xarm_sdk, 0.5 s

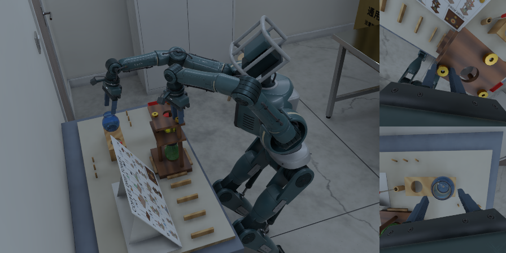R 665 -324 207, 25 6 -97, 24 -97 0, 72. L 419 8 307, 0 0 -100, 35 -94 0, 31. Base. Camera 717 1250 1252, -21 -76 -61, -95 30 -5
right.set_servo_cartesian([664.6, -323.6, 206.5, -179.9, -15.0, 13.7])
right.set_gripper_position(557)
left.set_servo_cartesian([419.5, 8.4, 307.0, -179.9, 0.2, 20.5])
left.set_gripper_position(242)
base.move(0.0, 0.0, 0.0)

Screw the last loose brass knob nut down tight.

right.set_servo_cartesian([664.4, -323.5, 206.4, -179.9, -15.0, 13.7])
left.set_servo_cartesian([419.6, 8.1, 307.0, -179.8, 0.2, 2.7])
left.set_gripper_position(149)
base.move(0.0, 0.1, 0.0)
